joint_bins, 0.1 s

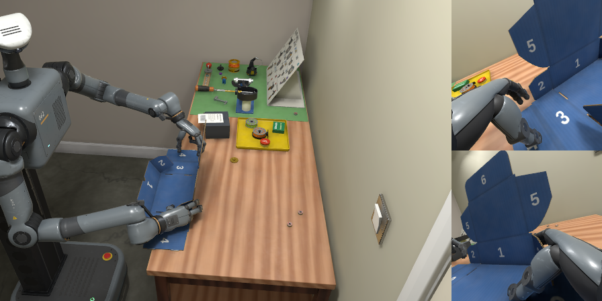R joints 1 14 -10 102 70 -39 1, 574 -76 824, 14 86 -48, 96 0 29, 81, tips 23 -2 122, 28 96 125, 6 95 125, -13 40 67. L joints 7 51 -19 115 49 -56 31, 552 233 844, -4 -31 -95, -99 15 -1, 69, tips 17 -4 124, 27 -89 125, 6 -90 124, -13 -40 67. Torso joints 633. Base. Camera 749 -1128 1893, -3 80 -61, 100 5 3

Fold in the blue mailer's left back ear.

128 128 128 128 128 128 128 241 128 128 128 128 128 128 128 128 128 128 128 128 136 124 124 120 127 127 128 183 128 128 128 128 128 128 128 128 128 128 128 128 128 128 128 128
